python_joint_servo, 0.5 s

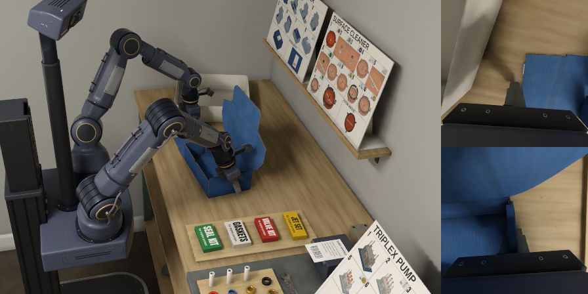R joints -17 39 1 98 -42 35 41, 541 -86 878, 35 4 -94, 10 -99 0, 10. L joints -6 30 -26 94 -8 54 -6, 473 337 885, 0 0 -100, 10 -99 0, 0. Torso joints 460. Base. Camera -1 -1622 2102, 25 80 -54, 96 -27 4
right.servo_j([-0.292, 0.676, 0.017, 1.719, -0.738, 0.614, 0.722])
right.gripper.move(0.010)
left.servo_j([-0.105, 0.519, -0.455, 1.633, -0.143, 0.938, -0.103])
left.gripper.move(0.000)
torso.move(0.460)
base.move(0.000, 0.000, 0.000)

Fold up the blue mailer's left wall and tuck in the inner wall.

right.servo_j([-0.319, 0.656, -0.014, 1.750, -0.764, 0.576, 0.762])
right.gripper.move(0.008)
left.servo_j([-0.108, 0.514, -0.456, 1.635, -0.145, 0.941, -0.102])
torso.move(0.459)
